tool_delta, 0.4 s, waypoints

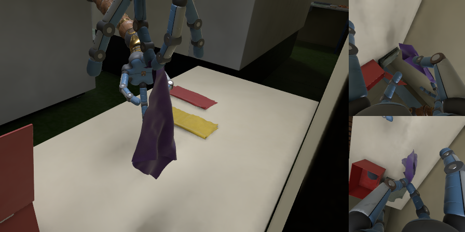R -23 162 482, 0 100 0, 63 0 -78, 0, tips 0 -8 180, 116 0 177, 0 10 179, -115 0 177. L -40 360 706, 25 36 -90, 97 -5 25, 49, tips 0 34 179, 146 0 157, 0 -34 179, -146 0 157. Base. Camera 598, 5 50 86, 100 -9 0

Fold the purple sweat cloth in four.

R492515492500500500500t500523485i501500499m500468477r500500500 L486481533502489496501t500500500i500500500m500500500r501500500 B500500500
